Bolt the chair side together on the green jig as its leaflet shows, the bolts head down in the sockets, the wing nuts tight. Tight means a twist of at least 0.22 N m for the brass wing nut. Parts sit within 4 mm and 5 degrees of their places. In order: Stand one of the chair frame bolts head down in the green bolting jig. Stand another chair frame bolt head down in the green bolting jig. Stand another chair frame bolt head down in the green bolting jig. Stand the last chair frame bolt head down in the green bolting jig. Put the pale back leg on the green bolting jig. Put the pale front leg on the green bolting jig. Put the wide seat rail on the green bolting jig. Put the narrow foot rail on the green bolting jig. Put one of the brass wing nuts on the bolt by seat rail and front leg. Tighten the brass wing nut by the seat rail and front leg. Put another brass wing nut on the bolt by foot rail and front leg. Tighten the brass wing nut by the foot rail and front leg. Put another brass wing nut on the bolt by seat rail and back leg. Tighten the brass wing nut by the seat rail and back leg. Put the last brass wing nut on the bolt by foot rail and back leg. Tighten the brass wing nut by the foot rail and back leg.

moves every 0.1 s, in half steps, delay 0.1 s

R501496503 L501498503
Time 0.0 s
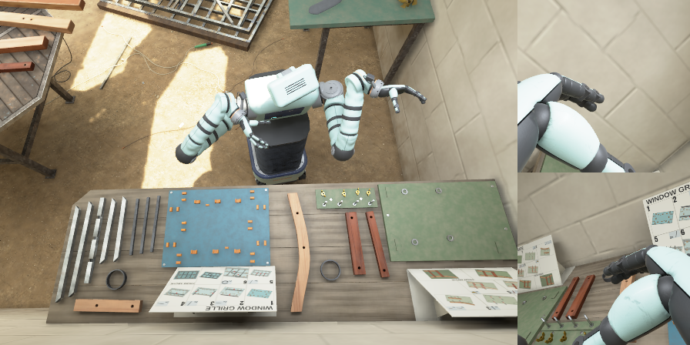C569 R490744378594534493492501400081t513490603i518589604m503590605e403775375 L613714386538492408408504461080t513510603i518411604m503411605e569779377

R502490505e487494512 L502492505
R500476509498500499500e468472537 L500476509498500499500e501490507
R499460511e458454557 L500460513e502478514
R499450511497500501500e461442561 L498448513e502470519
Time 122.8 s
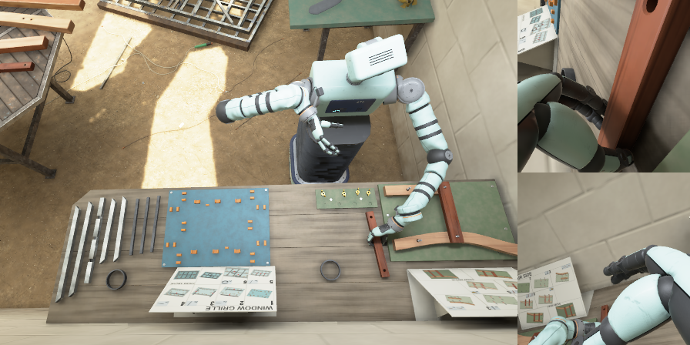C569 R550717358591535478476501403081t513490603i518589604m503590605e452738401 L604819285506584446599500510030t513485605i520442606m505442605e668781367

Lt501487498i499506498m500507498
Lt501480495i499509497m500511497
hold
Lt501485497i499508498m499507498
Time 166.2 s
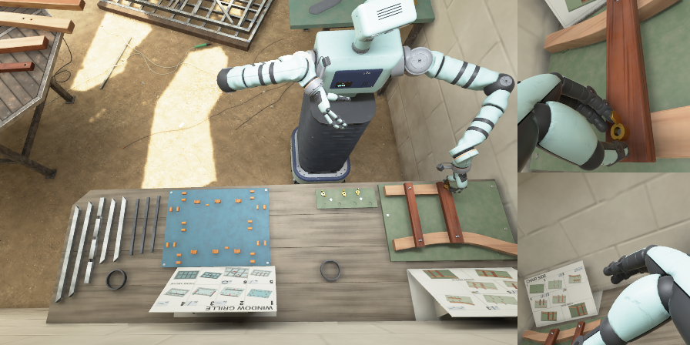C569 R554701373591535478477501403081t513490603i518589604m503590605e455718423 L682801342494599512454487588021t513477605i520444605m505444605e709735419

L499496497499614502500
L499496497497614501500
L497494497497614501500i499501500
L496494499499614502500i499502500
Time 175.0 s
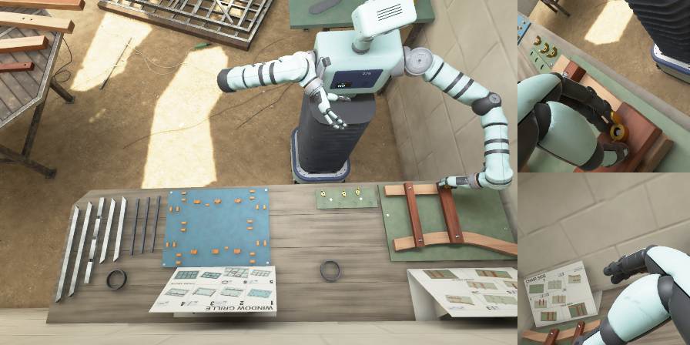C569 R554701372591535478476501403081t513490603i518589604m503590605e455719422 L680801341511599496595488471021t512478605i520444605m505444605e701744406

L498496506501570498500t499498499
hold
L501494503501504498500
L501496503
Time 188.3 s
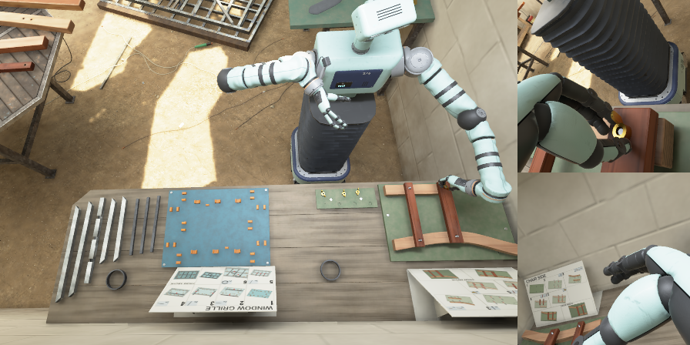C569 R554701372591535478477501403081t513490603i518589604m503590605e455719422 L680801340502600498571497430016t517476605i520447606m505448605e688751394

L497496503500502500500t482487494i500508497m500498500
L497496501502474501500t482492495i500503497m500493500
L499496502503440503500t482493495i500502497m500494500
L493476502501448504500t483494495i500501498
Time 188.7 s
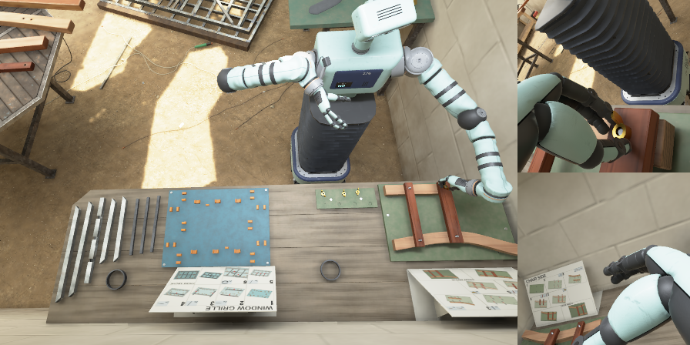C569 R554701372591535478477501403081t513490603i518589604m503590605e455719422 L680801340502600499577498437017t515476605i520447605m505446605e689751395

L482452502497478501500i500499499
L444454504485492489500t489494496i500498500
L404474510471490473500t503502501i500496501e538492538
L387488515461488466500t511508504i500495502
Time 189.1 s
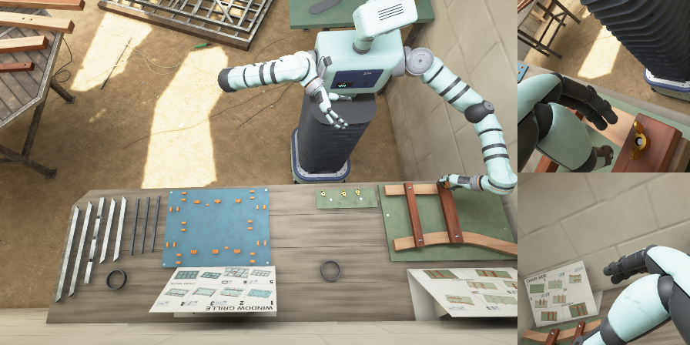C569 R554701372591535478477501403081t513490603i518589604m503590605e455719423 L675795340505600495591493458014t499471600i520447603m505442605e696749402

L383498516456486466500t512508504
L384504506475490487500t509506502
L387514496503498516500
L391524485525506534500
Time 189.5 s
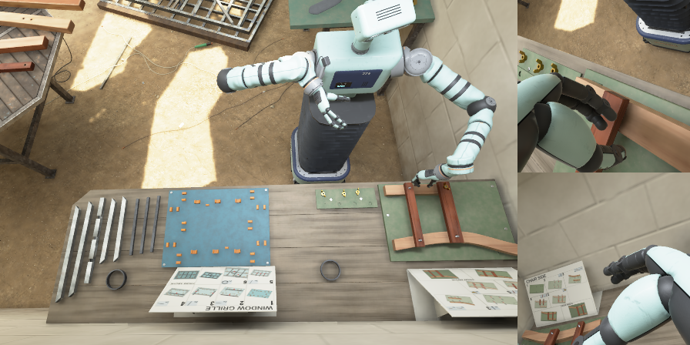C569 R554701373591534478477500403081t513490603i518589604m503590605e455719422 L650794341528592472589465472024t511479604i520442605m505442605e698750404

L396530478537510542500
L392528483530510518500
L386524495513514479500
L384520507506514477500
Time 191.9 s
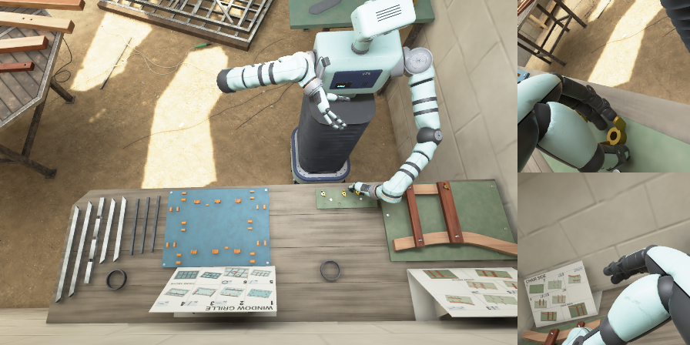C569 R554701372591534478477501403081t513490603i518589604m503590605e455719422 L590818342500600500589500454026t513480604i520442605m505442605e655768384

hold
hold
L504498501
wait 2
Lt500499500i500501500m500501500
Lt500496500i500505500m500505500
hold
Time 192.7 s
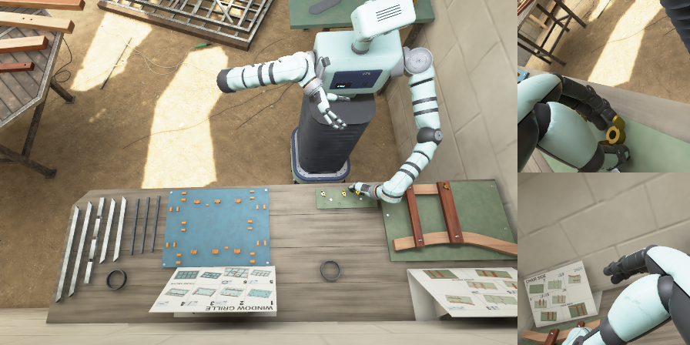C569 R554701372591534478477501403081t513490603i518589604m503590605e455719422 L591818341500600500589500454025t513480604i520442605m505442605e655768384

Lt500496500i500505500m500505500
Lt500496500i500505500m500505500
Li500505500m500505500
Lt500497500i500505500m500505500
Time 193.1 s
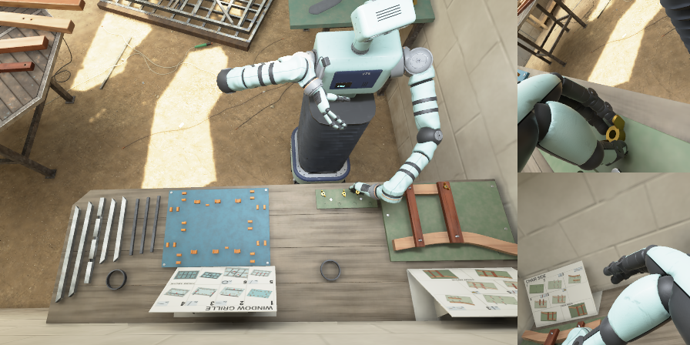C569 R554701372591534478477501403081t513490603i518589604m503590605e455719422 L591818341500600500589500454014t513475604i520448605m505448605e655768384

Lt500497500i500505500m500505500
Lt500501500i499501500m500505500
Lt500499500i499502500m500501500
Lt501494499i499503499m500501499
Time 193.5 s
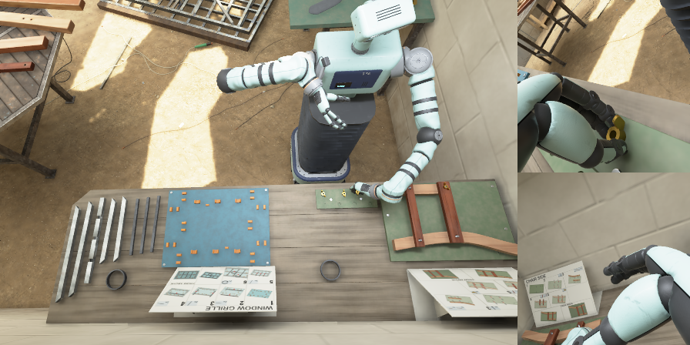C569 R554701372591534478477501403081t513490603i518589604m503590605e455719422 L591818341500600500589500454010t513475605i520451606m505453606e655768384

hold
Lt500493499i500504499m500502499
hold
Lt500494498m500503499
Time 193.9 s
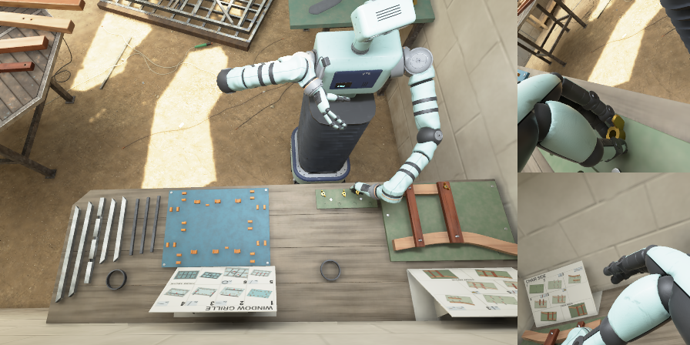C569 R554701372591534478477501403081t513490603i518589604m503590605e455719422 L591818341500600500589500454009t513474605i520452606m506452605e655768384

hold
hold
L501488503
L504476501
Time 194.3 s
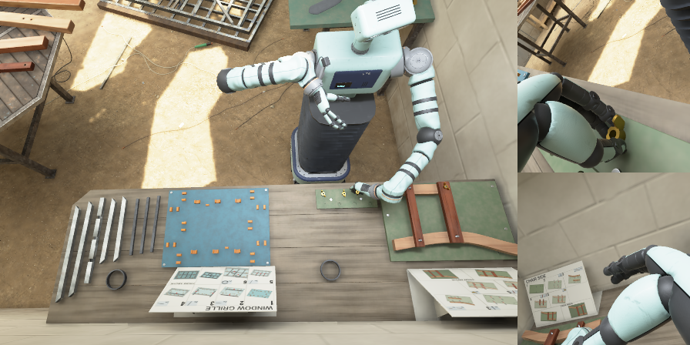C569 R554701372591534478477501403081t513490603i518589604m503590605e455719422 L591818341500600500589500454008t513474604i521452606m506452605e655768384

L508454503t501493499
L512436502500494500500
L527440501500464500500t501493498i499504498
L542454501500432500500t501492498m499504498
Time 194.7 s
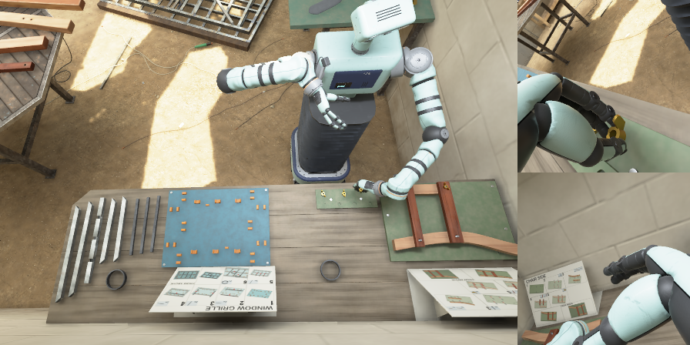C569 R553701372591534478477501403081t513490603i518589604m503590605e455719422 L593807341500600499591499459008t513473605i521452606m506452605e659764384

L552462501502416501500
L559468501501410503500t501493498
L561474501499410502500
L559478501500410500500
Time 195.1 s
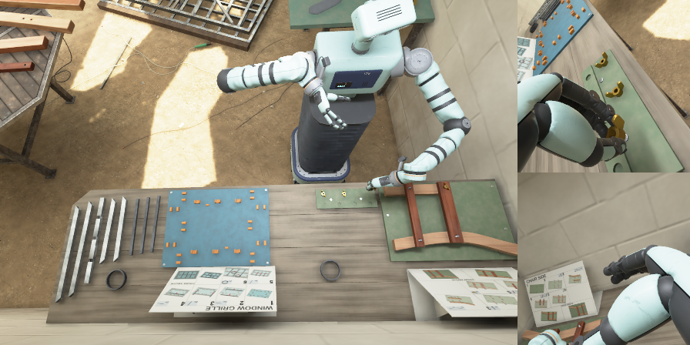C569 R554701372591534478477501403081t513490603i518589604m503590605e455719422 L605800341501600500597499523008t513473605i521452605m505453605e679761391

L559480501500410500500
L557482500499410502500
L558484498499408502500
L559486499502408501500
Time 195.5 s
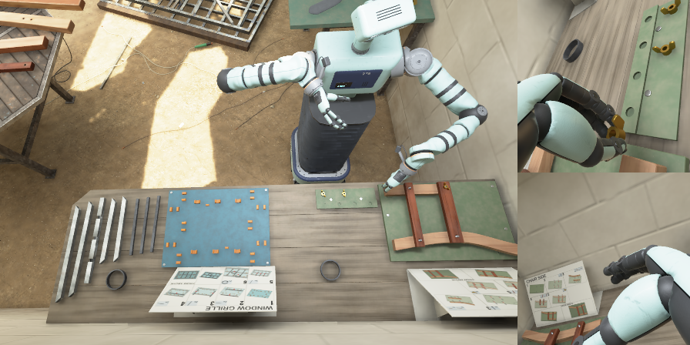C569 R554701372591534478477501403081t513490603i518589604m503590605e455719422 L617796341500600500560500580008t513473605i521452605m505453605e693754399

L559488499500408500500
L559492499501408498500
L559494499501408498500
L558498498501410498500
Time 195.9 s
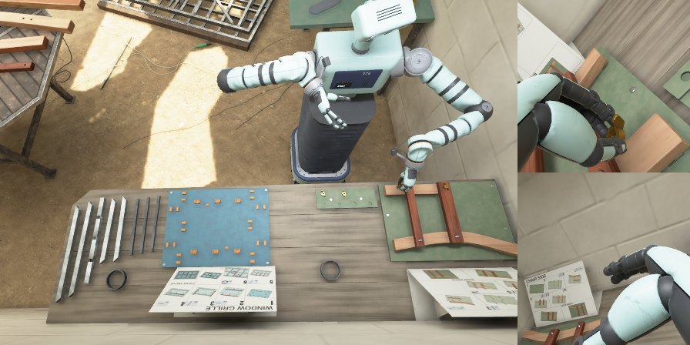C569 R554701372591534478477501403081t513490603i518589604m503590605e455719422 L631795341499600500494500600008t513473604i521452605m505453605e696750401

L551500498501418498500
L544502500501432498500
L532502500501450498500
L520500503501468496500
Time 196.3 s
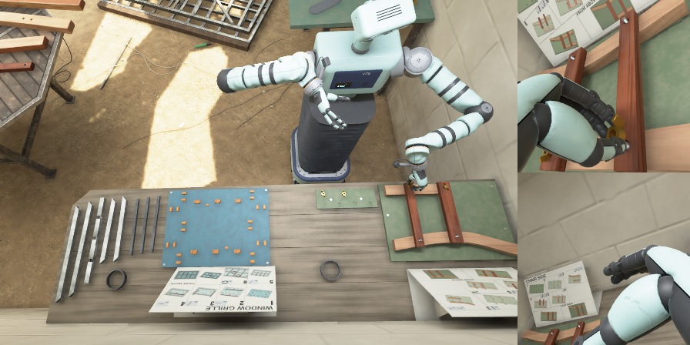C569 R554701372591534478477501403081t513490603i518589604m503590605e455719422 L641795340499600499441500581008t513473604i521452605m505453605e693747398

L510498501501484496500
hold
hold
hold
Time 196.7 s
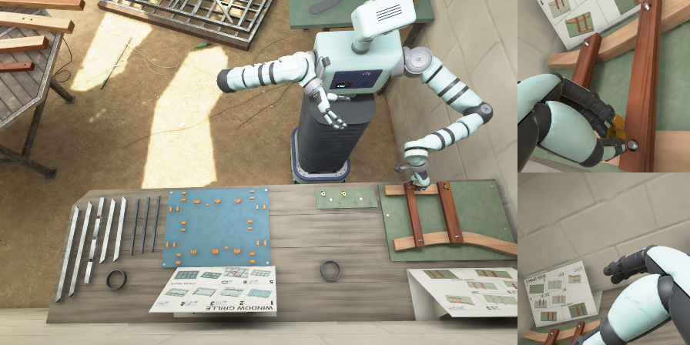C569 R554701372591534478477501403081t513490603i518589604m503590605e455719422 L643795340500600500433500574008t513473604i521452605m505453605e692746396

hold
hold
L499498504
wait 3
L501508503498490499500
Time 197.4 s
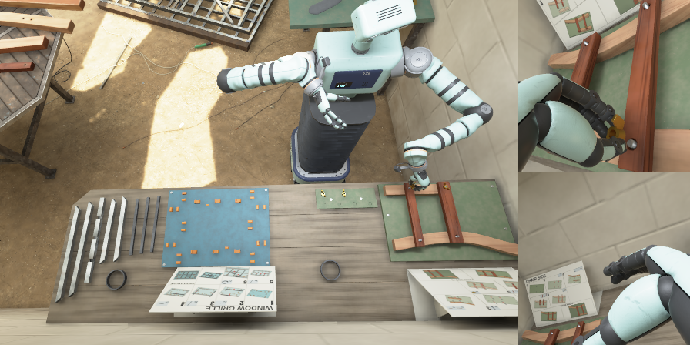C569 R554701372591534478477501403081t513490603i518589604m503590605e455719422 L643796340501600500433500574008t513473604i521452605m505453605e691746396

L503520505496484499500
L503520505496486499500t500492498m500502499
L501512504498490499500
L499508502
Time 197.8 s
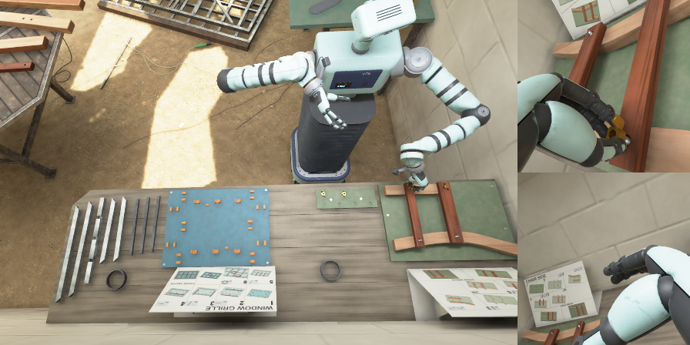C569 R554701372591534478477501403081t513490603i518589604m503590605e455719422 L643800341501600498426502567008t513473604i521452605m505453605e690747395

L499504502
L501502503
L501502503
hold
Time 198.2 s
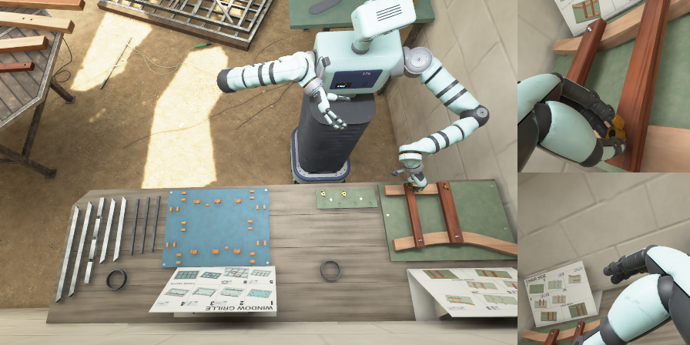C569 R554701372591534478477501403081t513490603i518589604m503590605e455719422 L643801341502600498425502567008t512473604i521452605m505452605e689748395

hold
L501500503500548500500
L501500503500596500500
L503498503500614500500
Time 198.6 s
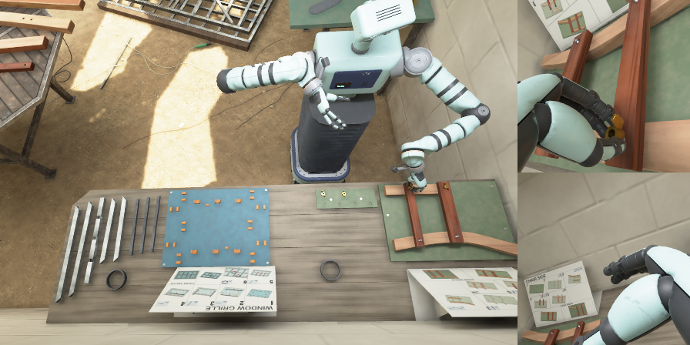C569 R553701372591534478477501403081t513490603i518589604m503590605e455719422 L643802341501600499444502583008t513473604i521452605m505453605e692750398

L503500503499616502500
L503500503499614502500
L501500503499612502500t500493498i498506498m500503499
L502500501499608502500
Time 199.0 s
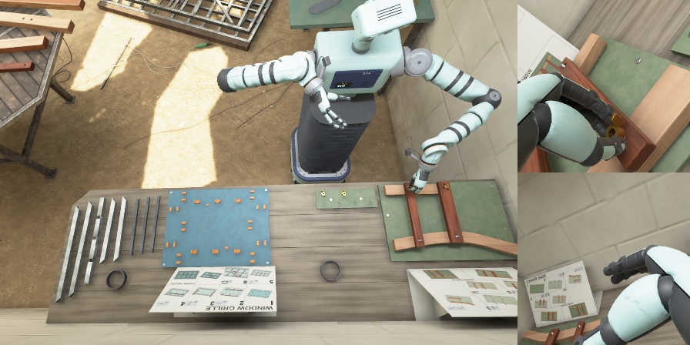C569 R554701373591534478477501403081t513490603i518589604m503590605e455719422 L643802341500600499527501596008t513472604i521451606m505453605e704747412

L503498499499602502500
L503498497499604502500
L503500499501610503500
L500500500501614503500
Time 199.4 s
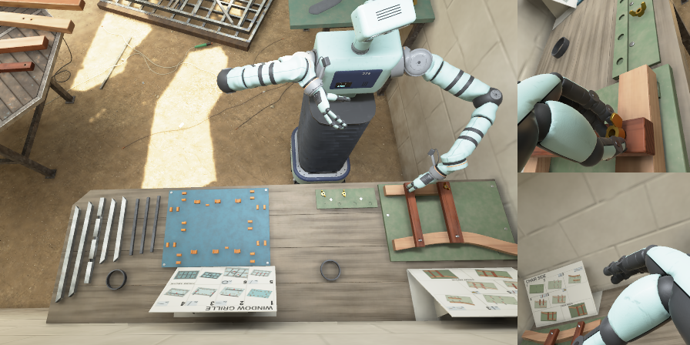C569 R554701372591534478476501403081t513490603i518589604m503590605e455719422 L644802341500600500588501548008t514473604i520451606m505453605e705746412

L497498501501616503500
L497498501501616503500
L497498501500616500500
L499498502500586500500t498493498i499506499
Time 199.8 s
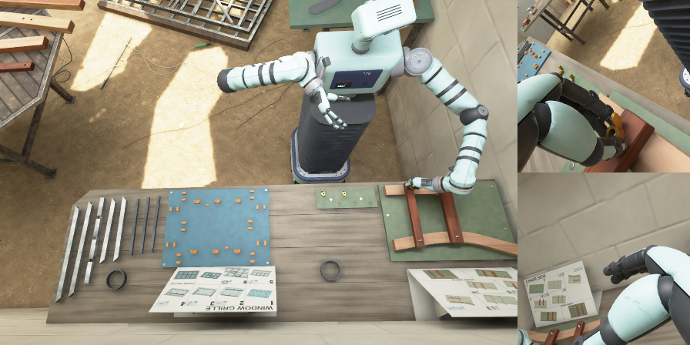C569 R554701372591535478476501403081t513490603i518589604m503590605e455719422 L644802341497600501593503463008t514473604i520451606m505453605e692752398

L500498500500538500500
L501498503
hold
Lt498494498m500502499
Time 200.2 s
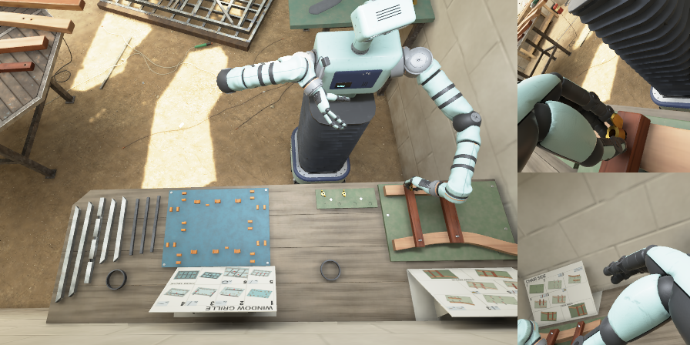C569 R554701373591534478477501403081t513490603i518589604m503590605e455719422 L643801341498600502579503439008t513473604i520452606m505453605e684752391

Lt499495498i499504498
L499496502496514494500t500498499i499502499m500501499
L497494503489534488500t501500500i500499500m500501500
L495492503485546487500t500501500m500499500
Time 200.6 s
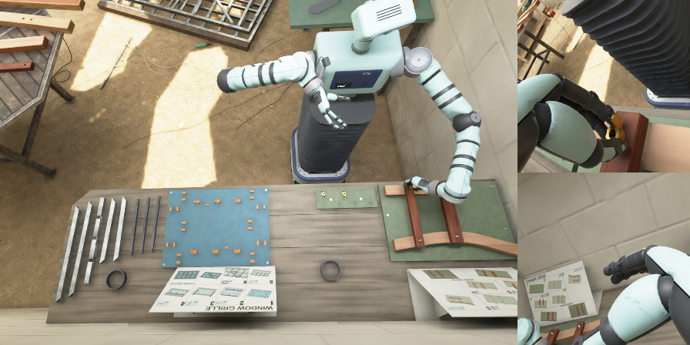C569 R554701372591535478476501403081t513490603i518589604m503590605e455719422 L643801341501600500574499433009t513474604i520451606m505453605e683752391

L495490503485550489500t499501500i500499500m500498500
L497484503490508492500t499502500i500499500m500497500
L499476502497440497500t500503500i499498499m500496500
L503474499500400500500t500505500i500493499m500493500
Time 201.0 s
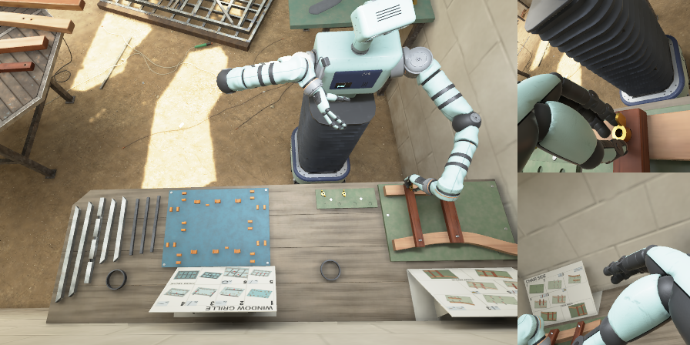C569 R553701372591534478477501403081t513490603i518589604m503590605e455719422 L642799340508599491565487425013t513475604i520449606m505451605e682750389

L503472497500388500500t500502500i500495499e557482542
L504478499500386500500e558480547
L504488499499386502500t500499500e555482550
L504496499499386502500t500499500i500501500
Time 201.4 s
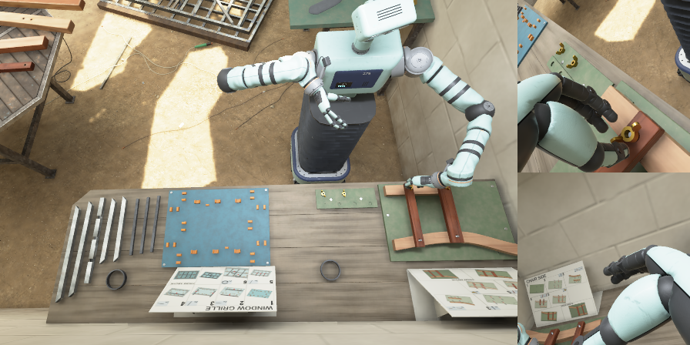C569 R554701373591535478477501403081t513490603i518589604m503590605e455719422 L643795340514599500599486498021t513478604i520444605m505444605e694746399

L504498501497386501500
L504496501497386501500
L503496503497386503500
L503496505497388501500
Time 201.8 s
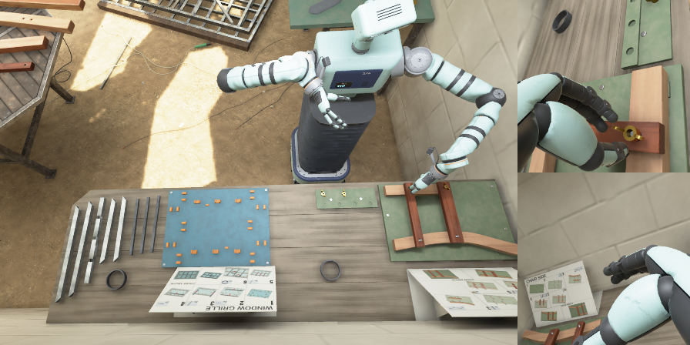C569 R554701372591534478477501403081t513490603i518589604m503590605e455719422 L644795340509599510565486575020t513477604i520444605m505444605e702740408

L503496505499388502500
L501498504499388502500
L501498504498388499500
L501496504499386497500
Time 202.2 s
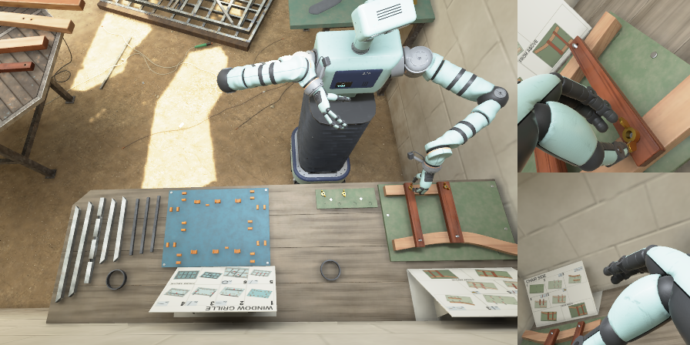C569 R554701372591535478477501403081t513490603i518589604m503590605e455719422 L644795341497599513486486598020t513477604i520444605m505444605e701736406

L501496504499388497500
L501510504499418497500
L499532504501464498500
L499532502501522498500
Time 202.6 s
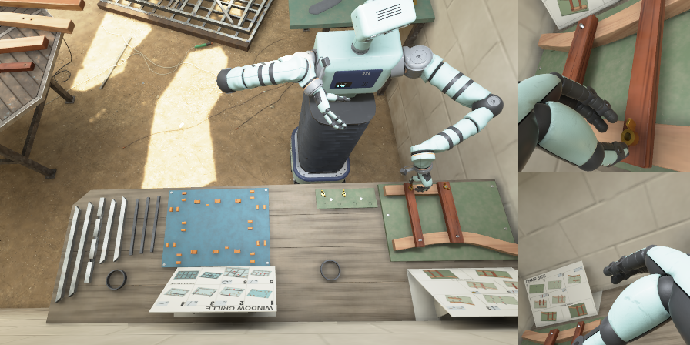C569 R554701372591534478476501403081t513490603i518589604m503590605e455719422 L644797341490599508427487567020t513477604i520444605m505444605e692734396

L502514501501576498500
L504502501500604500500
L503498499499612502500
L501496498499614502500
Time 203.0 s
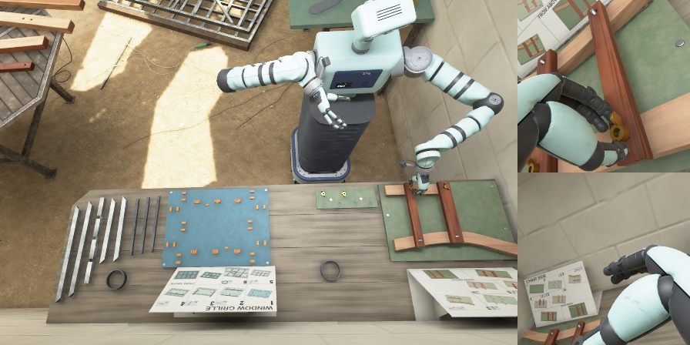C569 R554701373591534478477501403081t513490603i518589604m503590605e455719422 L644801341497599513475487596021t513478605i520444605m505444605e697739402

L499496497500614500500
L496496499499614502500
L496496499499614502500t498499500
L498496499499614502500
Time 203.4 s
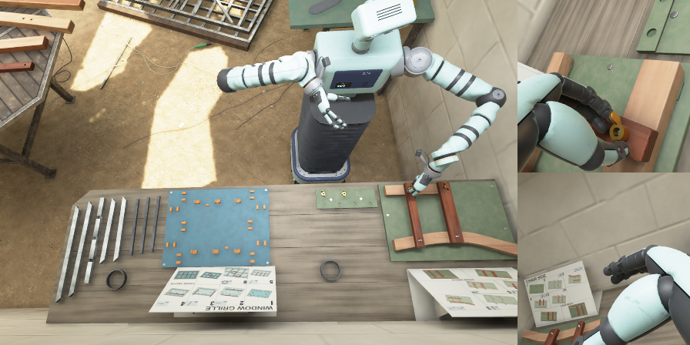C569 R554701372591534478477501403081t513490603i518589604m503590605e455719422 L644801340508599512556486581021t514478605i520444606m505444605e702740408

L497496501499614502500
L496496501499614502500t498499500
L495496503499614502500i499502499
L494496504501614503500
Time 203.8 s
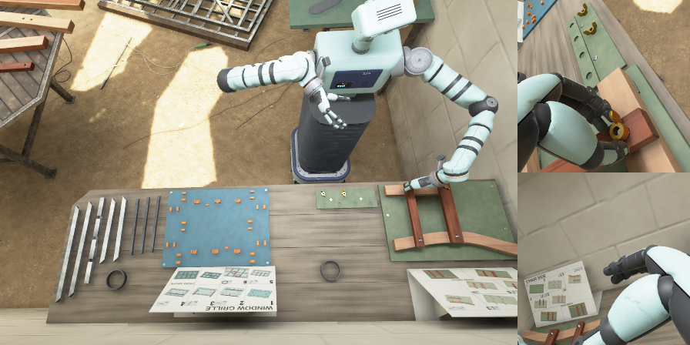C569 R554701372591535478476501403081t513490603i518589604m503590605e455719422 L644801340513599502599487510020t513477605i520443606m505444605e698746403

L496494505502614501500
L496494505500616500500i500502500
L498496506500614500500t499499499
L498496506500584500500
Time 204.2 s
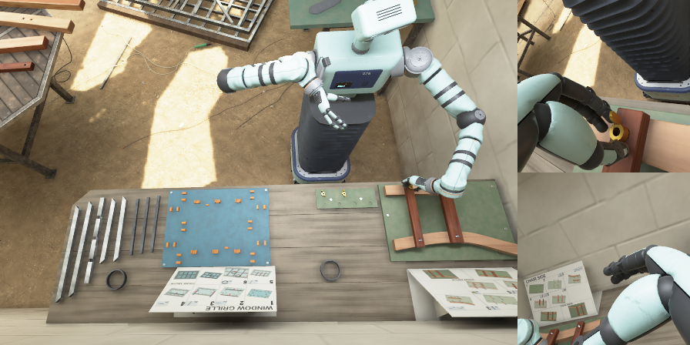C569 R554701372591535478476501403081t513490603i518589604m503590605e455719422 L643801340509599492572488431020t512477605i519444605m505444605e686749392

L499494504500538500500
hold
Li501502500
Lt499499500
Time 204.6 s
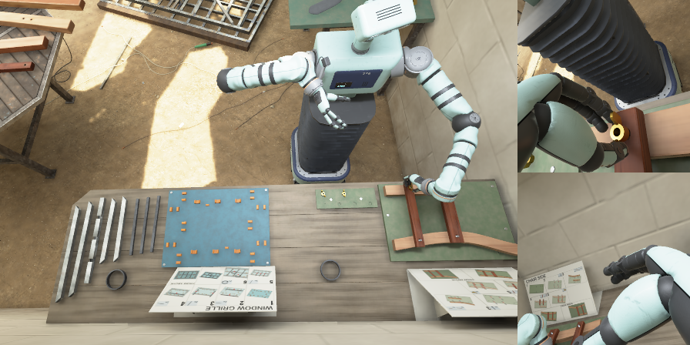C569 R554701372591534478477501403081t513490603i518589604m503590605e455719422 L642800340506599490551488415020t512477604i520444605m505444605e680748388

L500490500500470500500e511490506
L501480498500424500500i500502499
L503474499498398499500
L504472499498388499500t501500500i500499500
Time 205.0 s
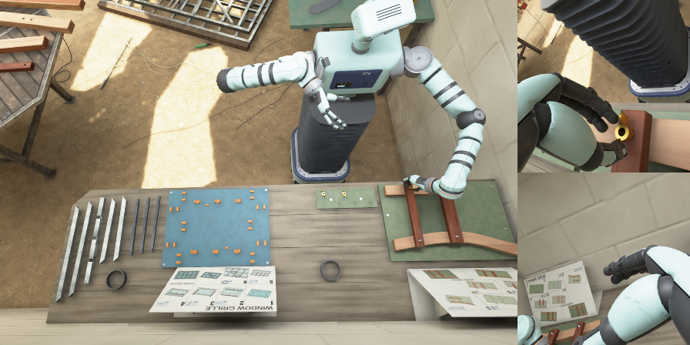C569 R554701372591534478477501403081t513490603i518589604m503590605e455719423 L642798340511599493578487439018t512476604i520446605m505444605e684747391

L504478499499386502500t501501500
L504488499499386502500
L504494501499388502500i500499500
L504496501497388501500
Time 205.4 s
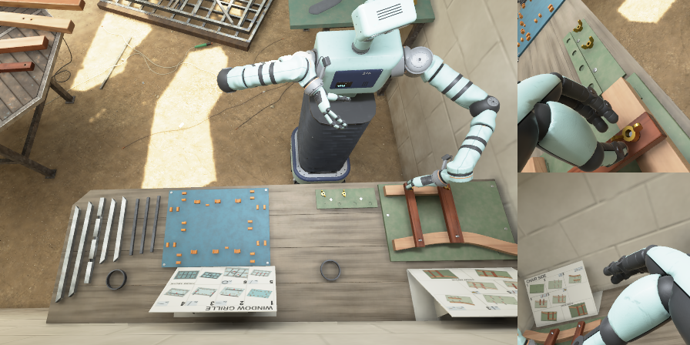C569 R554701373591534478477501403081t513490603i518589604m503590605e455719423 L644795340514599503597486520019t512477604i520445605m505444605e697743401

L504496501497386501500
L503496503497388501500
L503496505497388501500
L503498505497388501500
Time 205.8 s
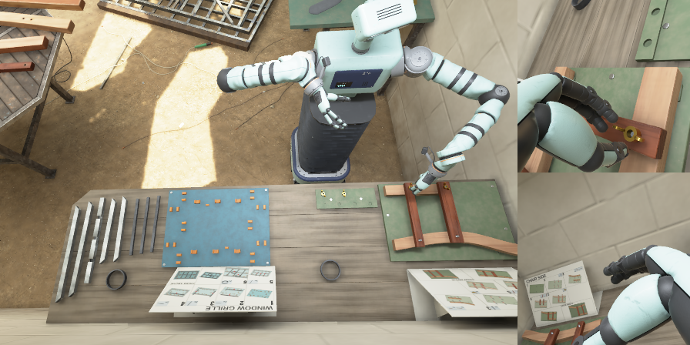C569 R554701373591534478477501403081t513490603i518589604m503590605e455719422 L644795340507599512548486587020t512477604i520445605m505444605e702736408

L503496505497386501500
L501496504498386499500e465484459
L501496504499388497500
L498496506499388497500
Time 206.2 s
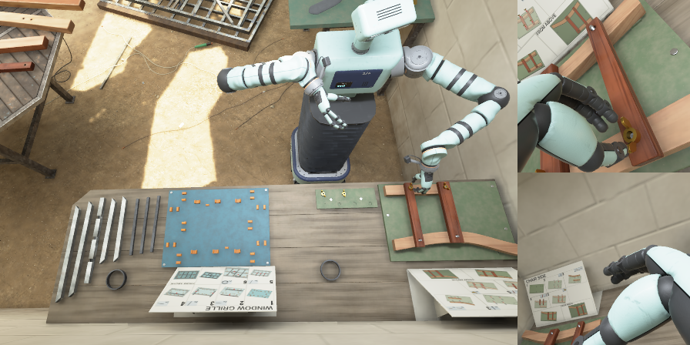C569 R554701372591535478477501403081t513490603i518589604m503590605e455719422 L644795341494599512465486593020t512477604i520445605m505444605e699733403

L498508506499418497500
L499530504499464497500
L501532503501522498500
L502514501500576500500
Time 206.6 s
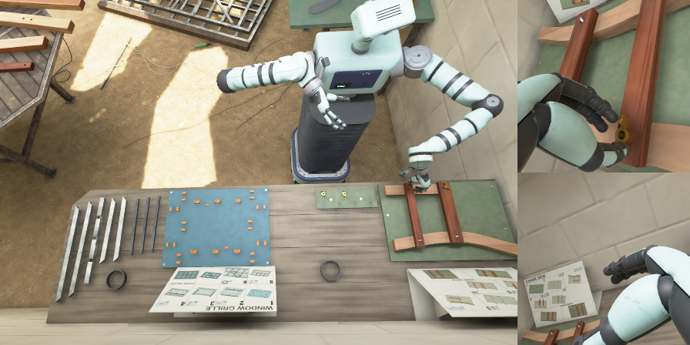C569 R553701372591534478477501403081t513490603i518589604m503590605e455719422 L644799341491599509428487568020t512477604i520445605m505444605e690732395

L503500499500604500500
L503496499500614500500
L498496499499616502500
L498498499499614502500
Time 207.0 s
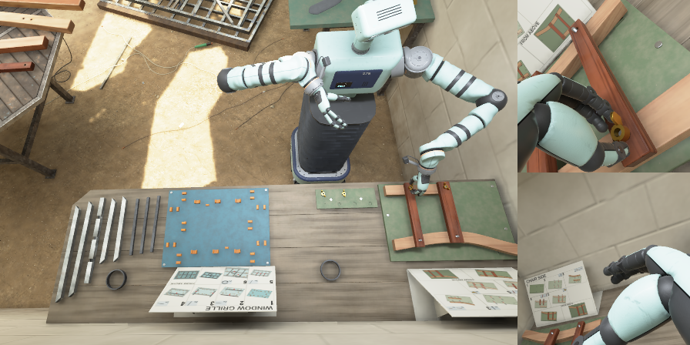C569 R554701373591535478477501403081t513490603i518589604m503590605e455719422 L644801341500599514496486599021t514478604i520444605m505444605e699736403

L498498499499614502500t499499500i499501500
L496496499499614502500
L496494499499614502500t498499500
L496496501499614502500
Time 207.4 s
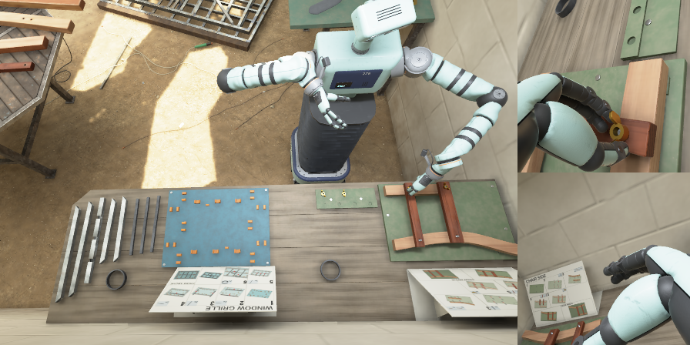C569 R554701372591534478477501403081t513490603i518589604m503590605e455719422 L644801340510599510573486567021t514477604i519444605m505444605e702738407

L496496501499614502500
L495496503499614502500t498499500
L496494505499614502500i501502499e447514451
L496496505501614503500
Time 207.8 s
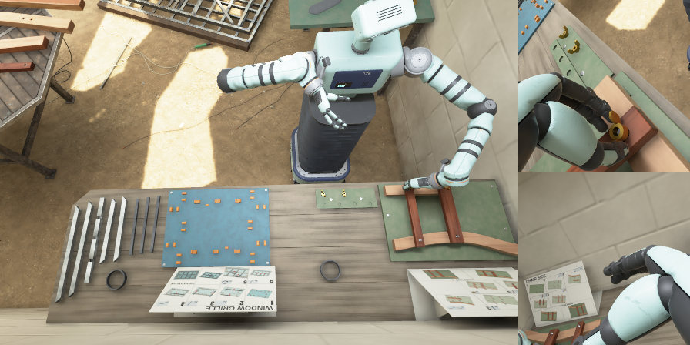C569 R554701372591535478476501403081t513490603i518589604m503590605e455719422 L643801340513599499598487489020t513477604i519444606m505444605e695745400

L496496505500614500500
L498494506500614500500i500502500
L498494506500586500500
L499496504500538500500
